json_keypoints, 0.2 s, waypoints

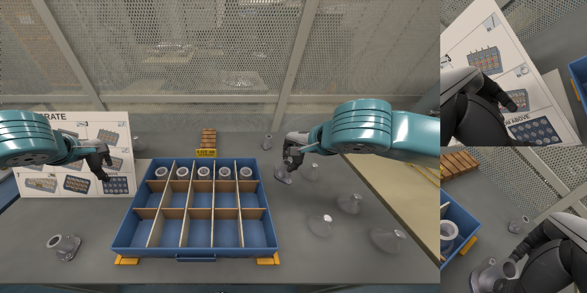R 453 -200 1027, 0 0 -100, 100 -1 0, 12, tips 15 27 124, 15 65 125, 7 44 63. L 437 330 1016, 0 0 -100, -92 -40 0, 31, tips 15 -15 125, 15 -78 126, 6 -43 74. Base. Head 0 41. Camera 160 0 1351, 75 0 -66, 0 -100 0
{"right": {"points": [453.5, -200.2, 1147.1, 436.8, -199.9, 1027.1, 469.2, -200.2, 1027.0], "thumb": [15.4, 27.1, 124.1], "index": [15.1, 64.6, 125.0], "middle": [6.7, 44.5, 63.1]}, "left": {"points": [437.2, 329.9, 1136.2, 413.7, 319.5, 1016.2, 460.6, 339.8, 1016.1], "thumb": [15.3, -14.7, 124.6], "index": [14.6, -78.4, 125.8], "middle": [6.5, -43.3, 74.4]}, "base": [0.0, 0.0, 0.000], "head": [0.001, 0.722]}

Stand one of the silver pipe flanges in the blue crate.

{"right": {"points": [434.0, -140.3, 1147.1, 423.1, -138.2, 1027.2, 442.8, -142.0, 1027.0], "thumb": [16.4, 39.2, 121.0], "index": [16.9, 52.7, 121.7], "middle": [6.7, 44.6, 63.1]}, "left": {"points": [435.4, 330.1, 1135.3, 412.5, 319.5, 1015.2, 459.7, 340.2, 1015.4], "thumb": [14.6, -14.5, 124.6], "index": [14.7, -78.6, 125.9], "middle": [6.5, -43.3, 74.5]}, "head": [-0.001, 0.730]}
